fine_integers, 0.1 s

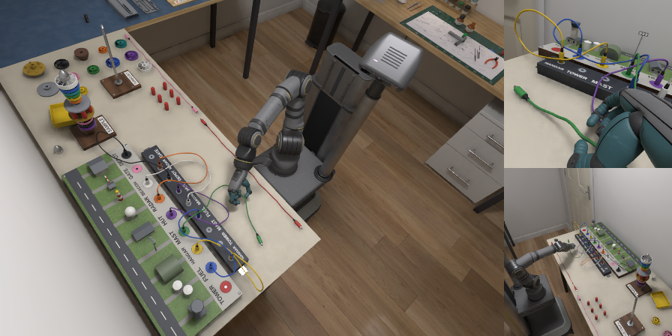R 423 112 29, -1 54 -84, 100 2 0, 12, tips 14 22 90, 14 56 92, 6 36 63. Base. Camera 805 411 987, -43 -33 -84, -75 65 13
42279,11217,2883,-18763,-19207,-5451,1185,1406,2203,9030,1437,5648,9186,551,3647,6275,0,0,0

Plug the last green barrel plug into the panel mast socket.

42313,10869,6035,-18767,-19195,-5454,1181,1394,2223,9059,1406,5716,9130,551,3651,6289,1,1,0
